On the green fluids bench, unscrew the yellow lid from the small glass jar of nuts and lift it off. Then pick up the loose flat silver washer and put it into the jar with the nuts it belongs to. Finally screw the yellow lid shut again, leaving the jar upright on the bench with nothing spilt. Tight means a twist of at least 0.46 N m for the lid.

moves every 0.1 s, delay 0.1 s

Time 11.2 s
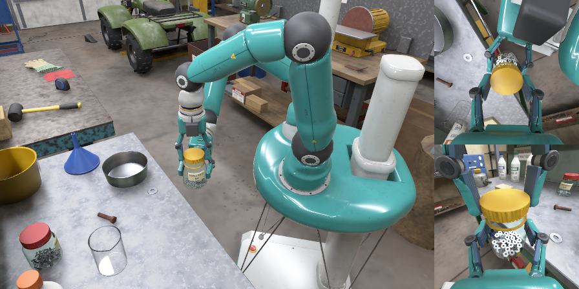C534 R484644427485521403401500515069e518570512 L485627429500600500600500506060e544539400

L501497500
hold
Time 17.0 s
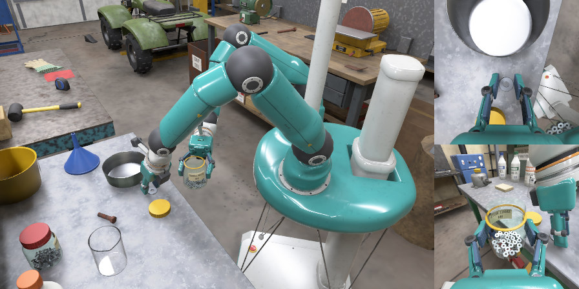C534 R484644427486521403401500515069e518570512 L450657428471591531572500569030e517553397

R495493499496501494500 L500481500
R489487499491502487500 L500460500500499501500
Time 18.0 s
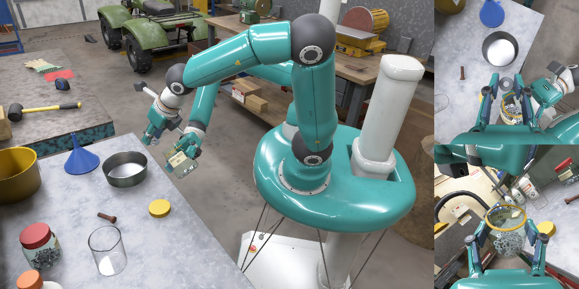C534 R473631427485480403428569497070e511583511 L458616435456585530556500583030e547539398

R495493499495499493500 L517505496
L508502497500500500512
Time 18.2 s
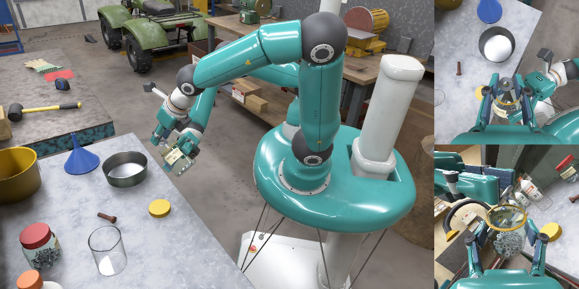C534 R472630426485477404432573493070e511584510 L462617434456585530556500583030e551538397

hold
R501499500500500500500
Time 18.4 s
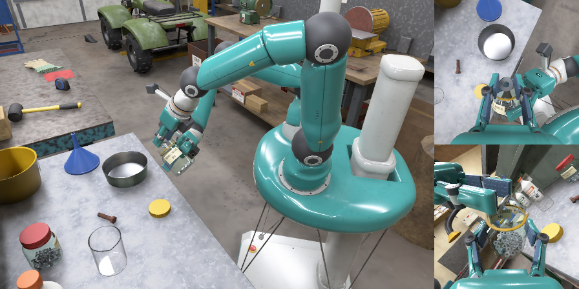C534 R472630427485477404433574493070e511584510 L463618434456585530556500583030e551538397

hold
hold
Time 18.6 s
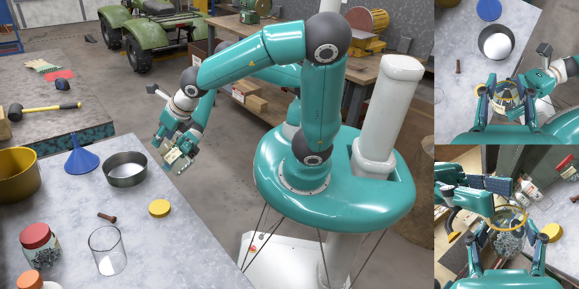C534 R472630427485477404433574493070e510584510 L463618434456585530556500583042e551538397

hold
hold
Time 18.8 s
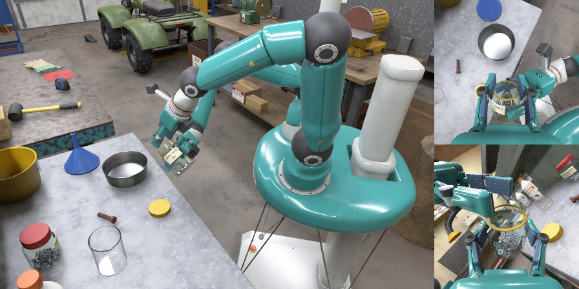C534 R472630427485477404433574493070e510584510 L463618434456585530556500583042e551538397

hold
hold
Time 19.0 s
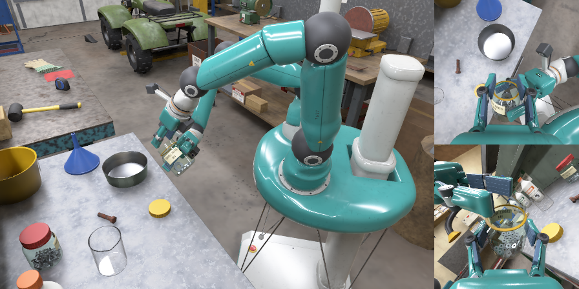C534 R472630427485477404433574493070e510584510 L463618434456585530556500583042e551538397

hold
hold
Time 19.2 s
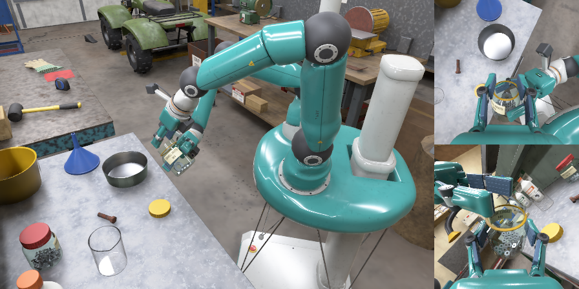C534 R472630427485477404433574493070e510584510 L463618434456585530556500583042e551538397

hold
hold
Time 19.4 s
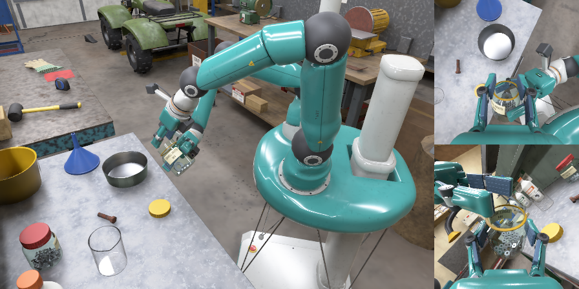C534 R472630427485477404433574493070e510584510 L463618434456585530556500583042e551538397

hold
hold
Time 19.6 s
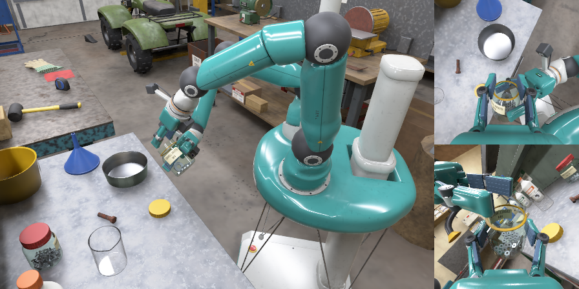C534 R472630427485477404433574493070e510584510 L463618434456585530556500583042e551538397

hold
hold
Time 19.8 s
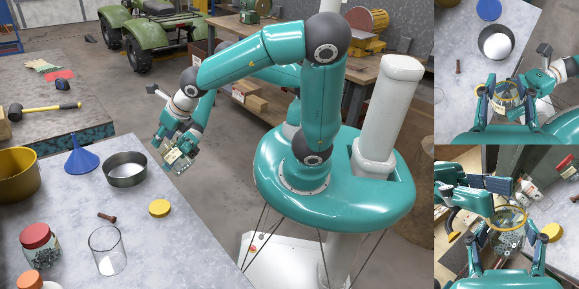C534 R472630427485477404433574493070e510584510 L463618434456585530556500583042e551538397

hold
L491487506
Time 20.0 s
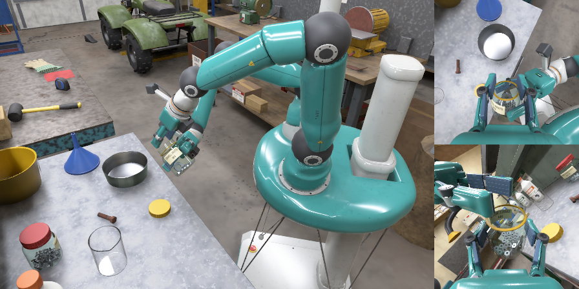C534 R472630427485477404433574493070e510584510 L463618434456585530556500583042e551538397

R502499500501500501500 L484476509500500499500
R505504500505502507500 L489476491497501496500
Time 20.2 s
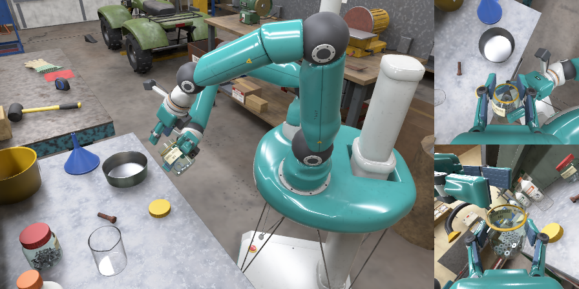C534 R472630427485477404432573494070e511583510 L459613436457585530556500583042e549538398

R509509500510503514500 L498481468493502492510
R513510500515503520500 L504492452492502489500
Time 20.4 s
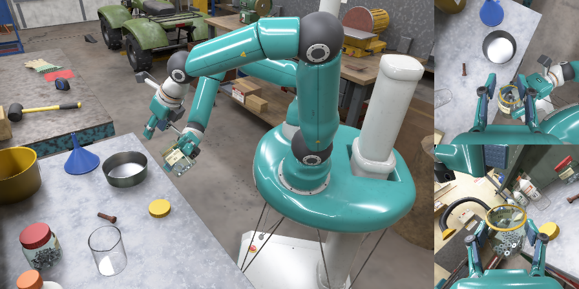C534 R473632427484481403427569499070e511583511 L458610432460588527557501582042e548538398

R513511500517502524500 L505506447491502488521
R512511500518501526500 L504521453490502488500
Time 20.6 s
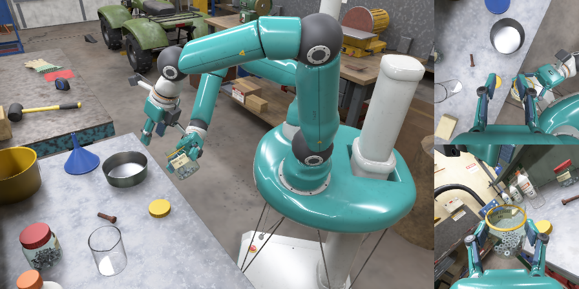C534 R477635427484494401414550510070e513578512 L459610418471593521559501581048e546539397

R512511500518499525500 L503534463490502487525
R512511501517498524500 L502546478490502487500
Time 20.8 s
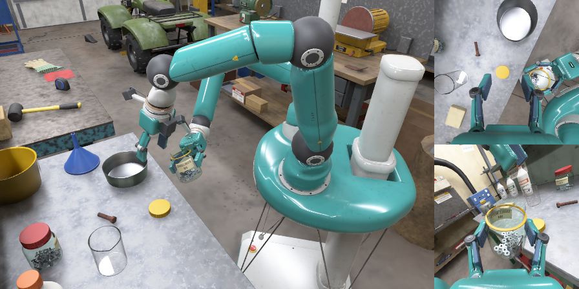C534 R479637427485502401408535515070e514576512 L460615411478596516560501580066e544540397

R511510501516497522500 L502552491490502487510
R511509501512497517500 L502552498491502488500
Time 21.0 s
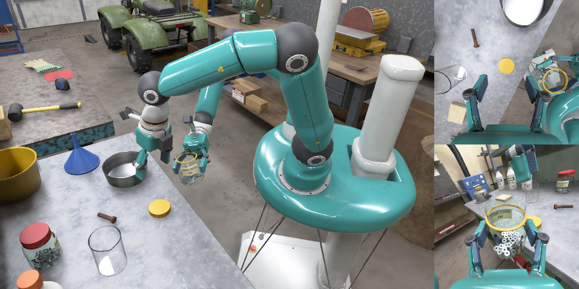C534 R482641427485515402402512516070e517571512 L460629407491599507562500579078e532544397

R510509501508497511500 L502547500493502491500
R507505500504499505500 L502539500496501495500
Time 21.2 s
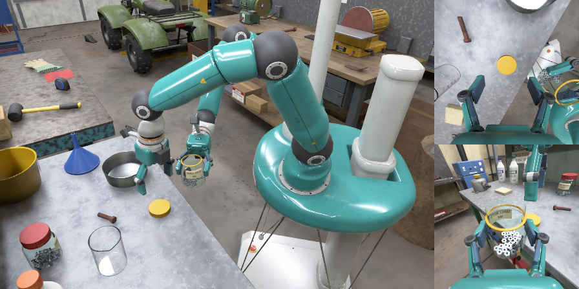C534 R484643427486520403401502515070e518570512 L460640407498600502563500578083e525548398

L501530500498500498500
R501498500 L501516500
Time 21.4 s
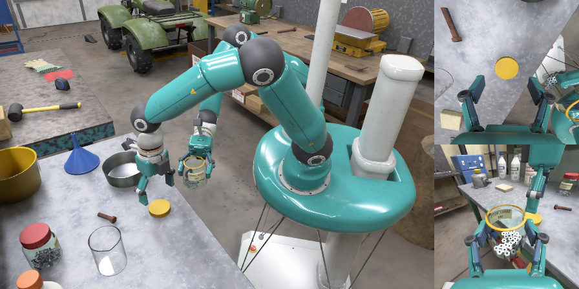C534 R484644427485521403401500515070e518570512 L460647407500600500563500578083e520551398

R500499500500499500500
hold
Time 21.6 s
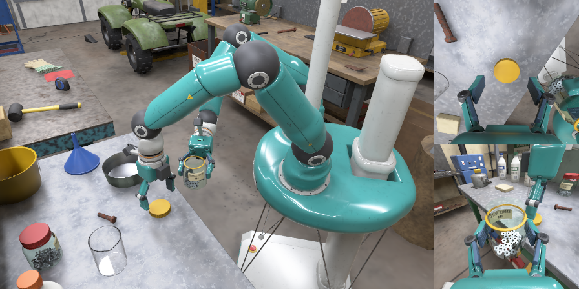C534 R484644427486521403401501515070e518570512 L460649407500600500563500578083e520551398

hold
R501498500
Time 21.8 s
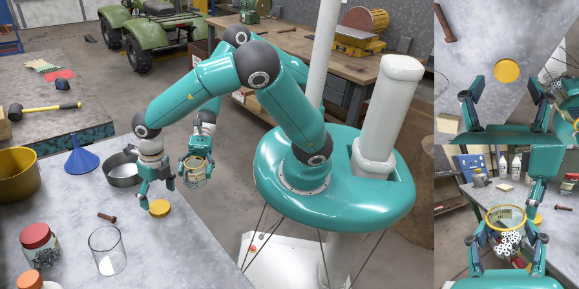C534 R484644427486521403401500514070e518570512 L460648407500600500563500578082e520551398

hold
hold
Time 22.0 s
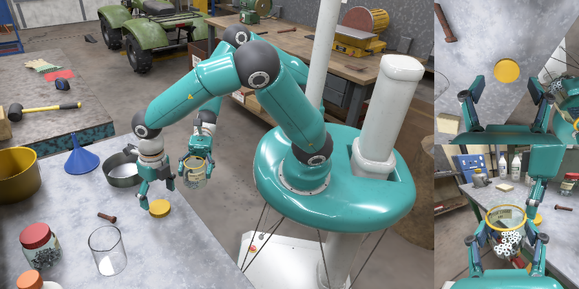C534 R484644427486521403401500514070e518570512 L460648407500600500563500578082e520551398

hold
hold
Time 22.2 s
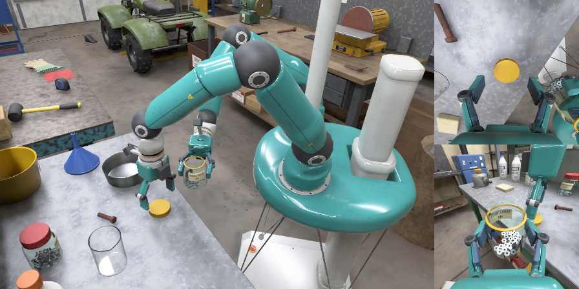C534 R484644427486521403401500514070e518570512 L460648407500600500563500578082e520551398

hold
hold
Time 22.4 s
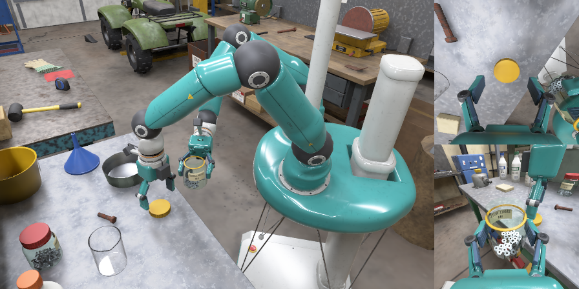C534 R484644427486521403401501514070e518570512 L460648407500600500563500578082e520551398

hold
hold
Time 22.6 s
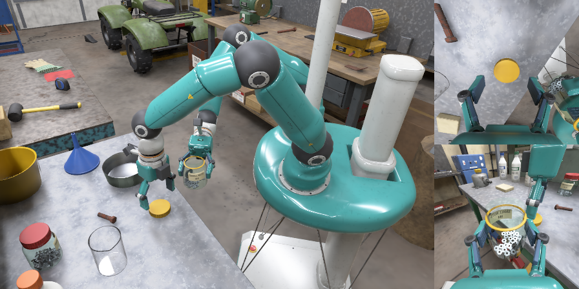C534 R484644427486521403401501514070e518570512 L460648407500600500563500578082e520551398

hold
hold
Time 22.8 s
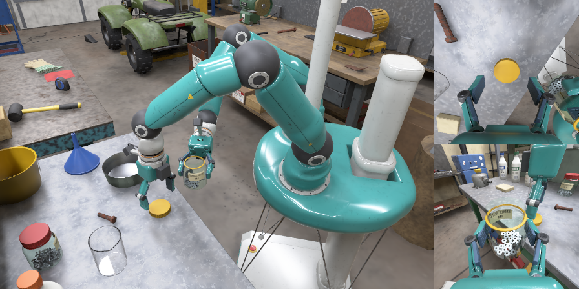C534 R484644427486521403401501514070e518570512 L460648407500600500563500578082e520551398

hold
hold
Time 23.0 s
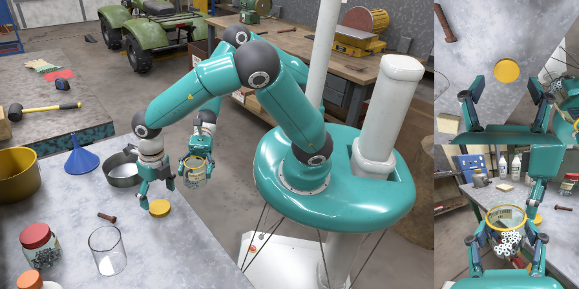C534 R484644427486521403401501514070e518570512 L460648407500600500563500578082e520551398

hold
hold
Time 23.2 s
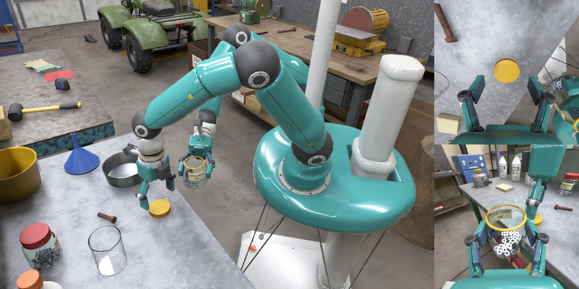C534 R484644427486521403401501514070e518570512 L460648407500600500563500578082e520551398

hold
hold
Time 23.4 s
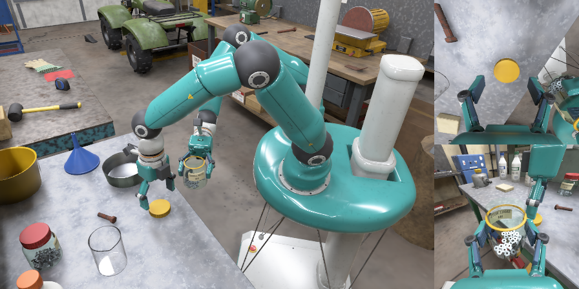C534 R484644427486521403401501514070e518570512 L460648407500600500563500578082e520551398

hold
hold
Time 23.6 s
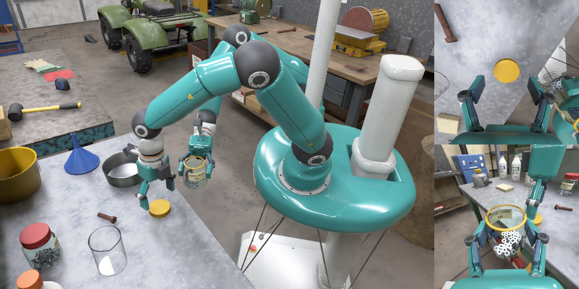C534 R484644427486521403401501514070e518570512 L460648407500600500563500578082e520551398

hold
hold
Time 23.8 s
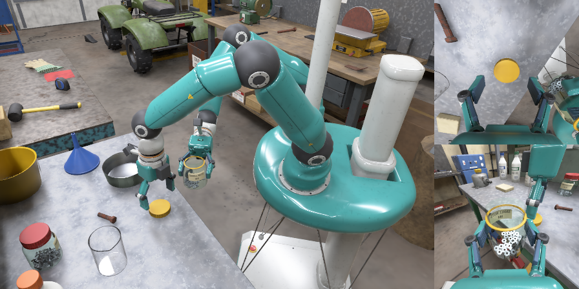C534 R484644427486521403401501514070e518570512 L460648407500600500563500578082e520551398

hold
hold
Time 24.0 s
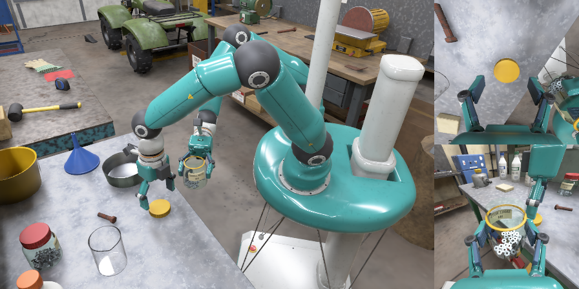C534 R484644427486521403401501514070e518570512 L460648407500600500563500578082e520551398

hold
hold
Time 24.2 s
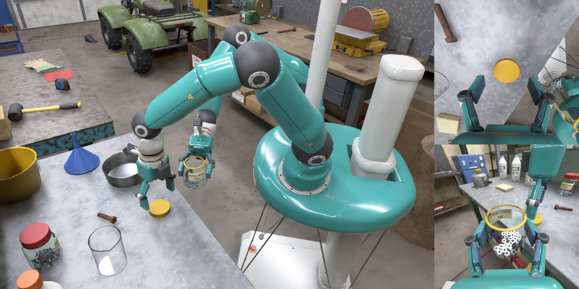C534 R484644427486521403401501514070e518570512 L460648407500600500563500578082e520551398

hold
hold
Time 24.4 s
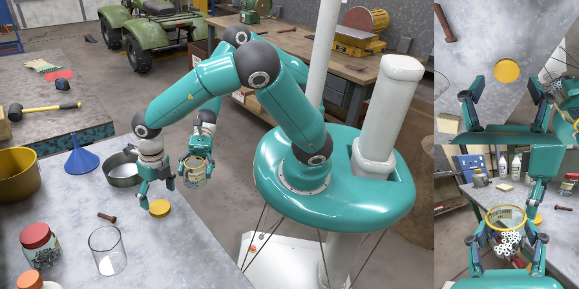C534 R484644427486521403401501514070e518570512 L460648407500600500563500578082e520551398

hold
hold
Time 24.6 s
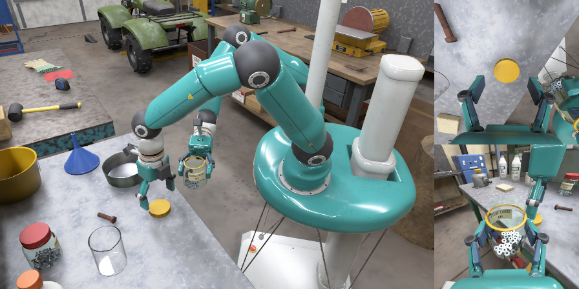C534 R484644427486521403401501514070e518570512 L460648407500600500563500578082e520551398

hold
hold
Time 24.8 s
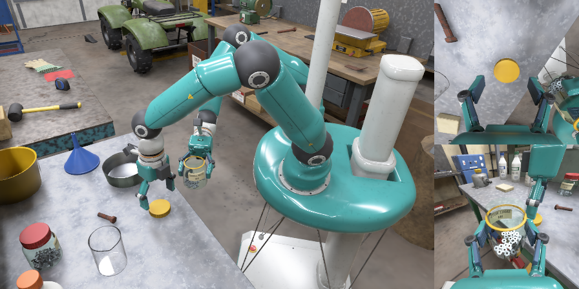C534 R484644427486521403401501514070e518570512 L460648407500600500563500578082e520551398

hold
hold
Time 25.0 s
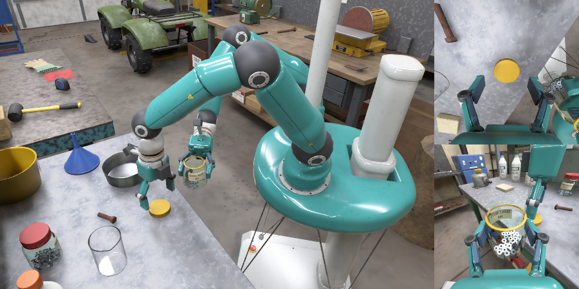C534 R484644427486521403401501514070e518570512 L460648407500600500563500578082e520551398

hold
L500508500
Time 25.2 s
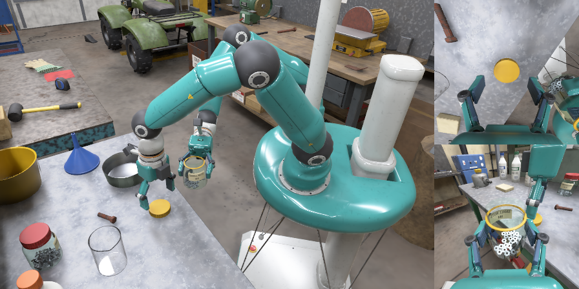C534 R484644427486521403401501514070e518570512 L460648407500600500563500578082e520551398

L500516500500500500495
L500518499
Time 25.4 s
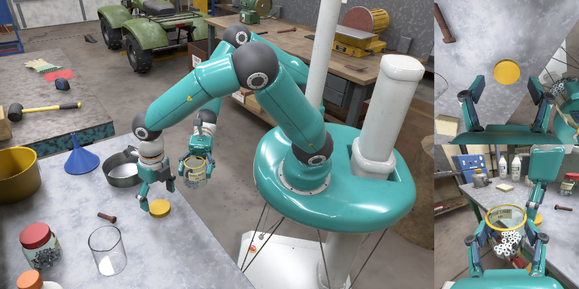C534 R484644427486521403401501514070e518570512 L460652407500600500563500578082e518552397

L501516499500500500492
L501512500
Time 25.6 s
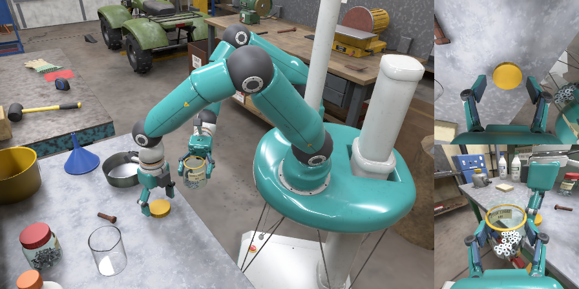C534 R484644427486521403401501514070e518570512 L460655407500600500563500578076e517553397

L501507500
hold
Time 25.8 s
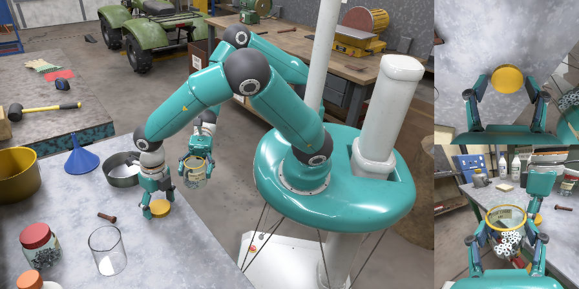C534 R484644427486521403401501514070e518570512 L460658407500600500563500578074e515555397

L501500500
L500499500500500501460
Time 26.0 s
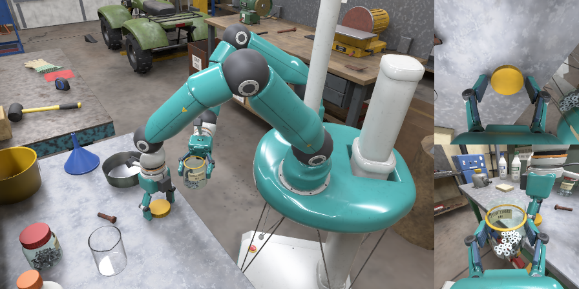C534 R484644427486521403401501514070e518570512 L460659407500600500563500578074e515555397

L500499500500500501460
L501499500500500500460
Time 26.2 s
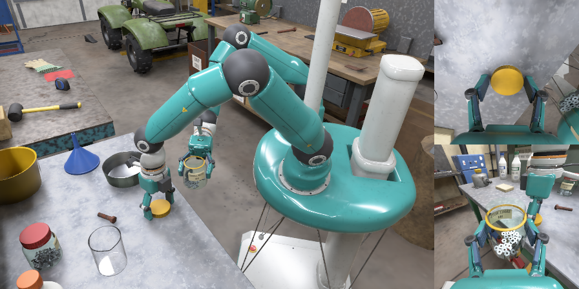C534 R484644427486521403401501514070e518570512 L460659407500600500563500578064e515555397

L501499500500500500460
L501499500500500500490
